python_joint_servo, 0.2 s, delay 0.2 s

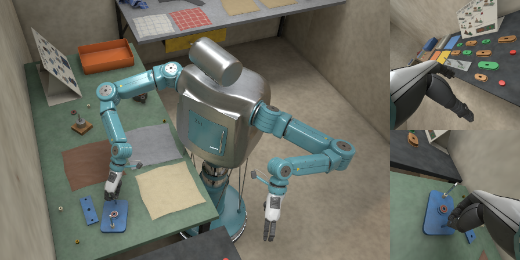R joints 80 46 -97 101 40 -55 68, 544 -200 85, 0 0 -100, 99 10 0, 1, tips 14 36 124, 20 47 123, 3 58 125. L joints 119 93 -101 131 63 -84 65, 400 430 282, 0 0 -100, -88 -47 0, 96, tips 15 12 123, 21 -106 124, 4 -106 125. Torso joints 346. Base. Camera 1139 559 1512, -58 -36 -73, -55 83 3
right.servo_j([1.398, 0.802, -1.691, 1.765, 0.704, -0.962, 1.179])
right.gripper.move(0.001)
right.move_thumb(0.014, 0.036, 0.124)
right.move_index(0.020, 0.047, 0.123)
right.move_middle(0.003, 0.058, 0.125)
left.servo_j([2.074, 1.621, -1.763, 2.283, 1.107, -1.472, 1.140])
left.gripper.move(0.096)
left.move_thumb(0.015, 0.012, 0.123)
left.move_index(0.021, -0.106, 0.124)
left.move_middle(0.004, -0.106, 0.125)
torso.move(0.346)
base.move(0.000, 0.000, 0.000)

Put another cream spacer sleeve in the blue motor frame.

right.servo_j([1.390, 0.801, -1.692, 1.762, 0.695, -0.958, 1.183])
right.gripper.move(0.000)
right.move_thumb(0.013, 0.048, 0.120)
right.move_index(0.021, 0.044, 0.123)
right.move_middle(0.004, 0.049, 0.121)
